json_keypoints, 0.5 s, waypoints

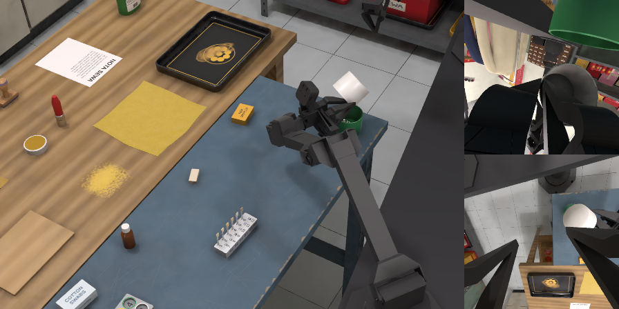R 311 -178 276, -1 -6 -100, -4 100 -6, 66. L 326 -44 115, -65 -76 3, 76 -65 1, 4. Camera -65 1333 1377, 33 -62 -71, -91 -42 -6
{"right": {"points": [313.0, -170.4, 396.1, 313.3, -220.9, 279.0, 309.5, -135.1, 273.6]}, "left": {"points": [403.5, 47.4, 112.0, 335.0, -51.8, 115.5, 316.9, -36.4, 115.2]}}

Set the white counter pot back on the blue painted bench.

{"right": {"points": [312.9, -170.5, 396.0, 313.3, -220.9, 278.9, 309.5, -135.1, 273.6]}, "left": {"points": [388.8, 28.9, 171.4, 319.3, -60.6, 130.7, 304.5, -47.3, 131.5]}}
